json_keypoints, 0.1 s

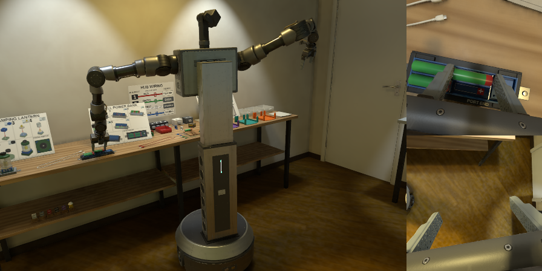R 103 -777 512, 41 -14 -90, 36 -88 30, 110. L 272 696 41, 44 19 -88, 24 -97 -8, 65. Base. Camera -1634 553 623, 92 -28 -28, -31 -95 -4
{"right": {"points": [53.7, -760.4, 619.8, 79.4, -720.0, 492.0, 126.8, -834.4, 531.6]}, "left": {"points": [218.8, 673.5, 146.5, 282.0, 654.8, 37.6, 261.7, 736.8, 44.7]}, "base": [0.0, 0.0, 0.000]}

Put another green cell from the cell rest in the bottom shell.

{"right": {"points": [53.7, -760.5, 619.7, 79.4, -720.2, 491.9, 126.8, -834.6, 531.5]}, "left": {"points": [218.9, 673.8, 146.8, 283.9, 647.8, 37.3, 259.9, 744.4, 45.7]}}
